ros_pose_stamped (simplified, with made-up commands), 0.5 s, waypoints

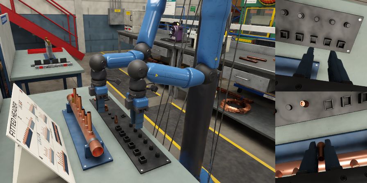R 485 19 114, 0 0 -100, -9 100 0, 18. L 382 221 129, 0 0 -100, -10 100 0, 32. Base. Camera 647 860 555, -36 -85 -38, -93 38 2
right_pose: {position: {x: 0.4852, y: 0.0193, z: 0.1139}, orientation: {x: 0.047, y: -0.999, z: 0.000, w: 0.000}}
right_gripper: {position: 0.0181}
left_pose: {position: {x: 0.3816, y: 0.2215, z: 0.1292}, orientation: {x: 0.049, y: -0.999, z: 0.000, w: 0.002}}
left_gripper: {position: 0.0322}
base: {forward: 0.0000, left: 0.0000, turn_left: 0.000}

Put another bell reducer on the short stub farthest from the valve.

right_pose: {position: {x: 0.5489, y: 0.0882, z: 0.1636}, orientation: {x: 0.046, y: -0.999, z: -0.001, w: 0.000}}
right_gripper: {position: 0.0002}
left_pose: {position: {x: 0.3814, y: 0.2214, z: 0.1293}, orientation: {x: 0.049, y: -0.999, z: 0.000, w: 0.002}}
base: {forward: 0.0001, left: 0.0000, turn_left: 0.000}
